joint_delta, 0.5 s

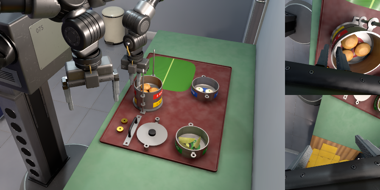R joints 147 30 -125 117 -66 41 -139, 440 -241 361, 0 0 -100, 76 65 0, 110. L joints 108 23 -120 136 -62 -4 113, 367 180 105, -1 -1 -100, 100 9 -1, 19. Torso joints 740. Base. Camera 789 -718 867, -30 70 -64, 92 40 1

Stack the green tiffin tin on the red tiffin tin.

R500499500499500500500500 L560527527494490580491500 B500500500
